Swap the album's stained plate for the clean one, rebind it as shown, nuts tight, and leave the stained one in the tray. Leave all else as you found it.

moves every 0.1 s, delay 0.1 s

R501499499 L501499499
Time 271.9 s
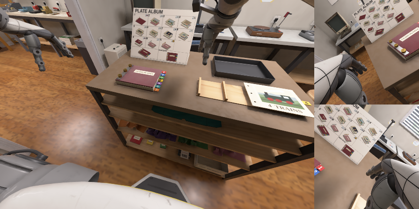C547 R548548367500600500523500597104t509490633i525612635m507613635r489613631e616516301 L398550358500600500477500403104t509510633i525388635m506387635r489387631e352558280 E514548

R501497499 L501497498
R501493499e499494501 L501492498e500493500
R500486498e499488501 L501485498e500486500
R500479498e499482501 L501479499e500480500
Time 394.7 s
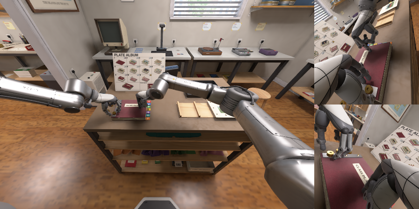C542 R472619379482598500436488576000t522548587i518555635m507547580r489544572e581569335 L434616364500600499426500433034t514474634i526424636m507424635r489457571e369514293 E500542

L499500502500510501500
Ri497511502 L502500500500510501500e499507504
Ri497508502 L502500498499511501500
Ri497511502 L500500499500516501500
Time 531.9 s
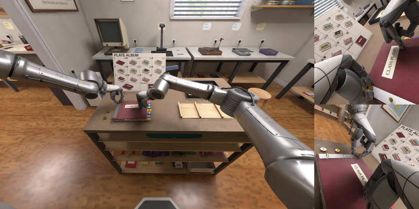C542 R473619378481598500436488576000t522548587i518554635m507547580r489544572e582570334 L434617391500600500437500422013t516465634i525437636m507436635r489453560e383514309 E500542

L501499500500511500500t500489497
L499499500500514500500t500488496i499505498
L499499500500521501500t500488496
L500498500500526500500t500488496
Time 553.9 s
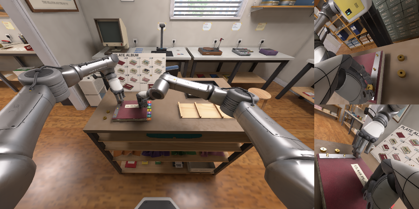C542 R473619378482598500436488576000t522548587i518554635m507547580r489544572e582571334 L434616391501600501437500578011t516464634i526437635m506438634r489455566e405549331 E500542

L501503499499524502500t498495498
L501502499499512502500t498493498
L500502498500504501500t498491498i499506499m500501500r500500499
Lt498490497
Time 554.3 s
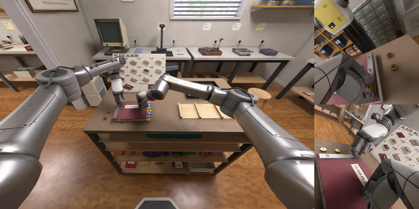C542 R473620378481598500436488576000t522548587i518554635m507547580r489544572e582571334 L434617391501600500465500594013t516466634i526436635m506438633r489456566e414551334 E500542

Lt498489497i499507498m500502500
Lt498487497r500500499
Lt499494499i499503499m500501500
L500501499t500501500i499500500m500499500r500500501
L500499499i500499500r500500501
Ri499508502 L500497499m500499500
L499493499500487501500t500501500i500499500m500498500
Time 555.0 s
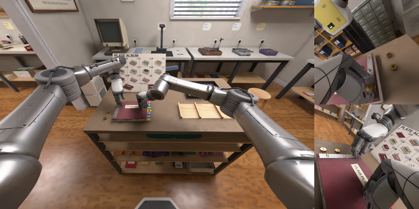C542 R473619378481598500436488576000t522548587i518554635m507547580r489544572e582571334 L434617391501600501466500594014t516467634i526435636m506438634r489456566e414550334 E500542

L499490499500465500500i500499500
Ri499507501 L497491496500449500500t499505500i500495500m500494500e452489481
L495494493500442499500t499507500i500490500m500491501r500501503e439485471
L492497487500442499500t499505500m500491501r500501504e434482461
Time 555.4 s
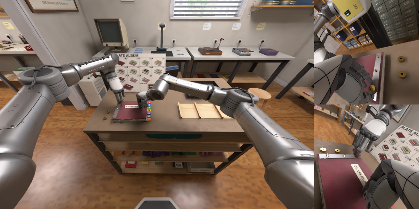C542 R473619378481598500436488576000t522548587i518555635m507547580r489544572e582571334 L434614391499600501431499573018t515468634i526433636m506435634r489456566e402547329 E500542

L488498481500443498500i500495499r500501504e434480452
L485499475500447498500i500499500m501497501e441479449
Ri499509502 L482499470500454498500r500500502e451476448
L481499468501461498500e462474451
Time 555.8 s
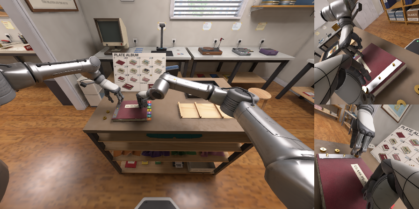C542 R473619378481598500436488576000t522548587i518554635m507547580r489544572e582571334 L430613384498600500400498502032t515473634i526425635m506426635r489457570e376537310 E500542

L482499469501466499500e471477456
L485501472500470499500e479480462
L487505476500472499500
Ri498508502 L488508480500473500500
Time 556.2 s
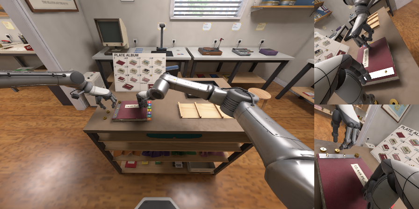C542 R473619378482598500436488576000t522548587i518554635m507547580r489544572e582571334 L423613372499600500412499453032t515474634i526425636m507426635r489457571e363527292 E500542

L491509483500473500500
L494509485500473499500e485515479
Ri499506501 L496510487500469499500e482532480
L494510490501465500500e485533484
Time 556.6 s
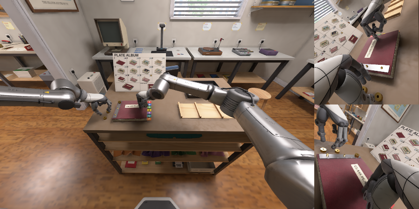C542 R473619378481598500436488576000t522548587i518555636m507547580r489544572e582571334 L418617365500600499436499423032t515474634i526425636m507426635r489457571e358525282 E500542

Ri499505500 L496505495502474500500e492521492
L499502498501488500500
Ri499506501
hold
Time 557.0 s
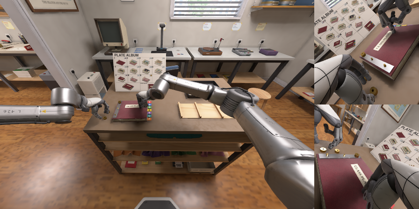C542 R473619378482598500436488576000t522548587i518553635m507547580r489544572e582571334 L417619362500600500466500406032t515474634i526425636m507426635r489457571e354534277 E500542

L500499500
Ri499507501
L500502500
L500508500
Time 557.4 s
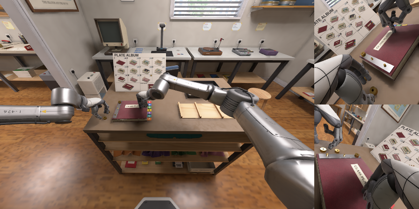C542 R473619378482598500436488576000t522548587i518553635m507547580r489544572e582571334 L417619362500600500466500406032t515474634i526425636m507426635r489457571e354534277 E500542

Ri499507501 L500513500
Ri499507501 L500513500
Ri499508501 L500510500
L501506500
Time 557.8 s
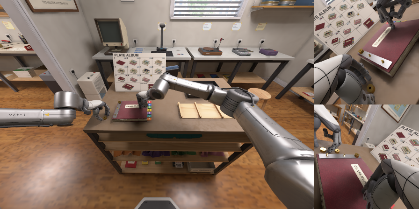C542 R473619378482598500436488576000t522548587i518553635m507547580r489544572e582571334 L416624362500600500466500406032t515474634i526425636m507426635r489457571e354537278 E500542

Lt500498500i500504499m500503500
Lt501495500i500507499m500505500
Ri498508502 Li500506500m500505500
Lt501496500i500504500m500505500
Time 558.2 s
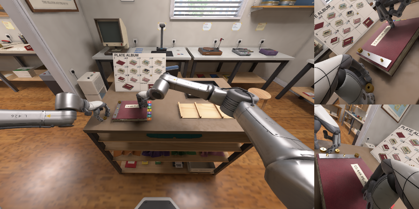C542 R473619378482598500436488576000t522548587i518554635m507547580r489544572e582571334 L417626363500600500466500406025t515471634i526430635m507429635r489457571e354538278 E500542

Ri498510502 Lt501497500i500504500m500505500
Ri499508501 L500500500t500497500i500505500m500505500
Lt501497500i500505500m500505500
Lt501496500i500505500m500506500
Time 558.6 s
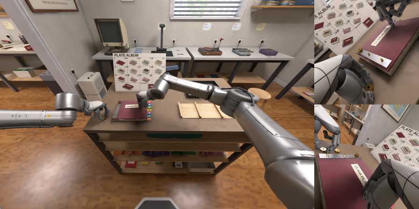C542 R473619378482598500436488576000t522548587i518554635m507547580r489544572e582571334 L416626363500600500466500406016t516467634i526435636m507435636r489457571e354538278 E500542

Ri498509502 Lt500498499i499501499m500501499
L501500499t500493498i499502499m499502498r500500498
Lt501489496i499504498m499504497r500500497
Lt501489497r500500497
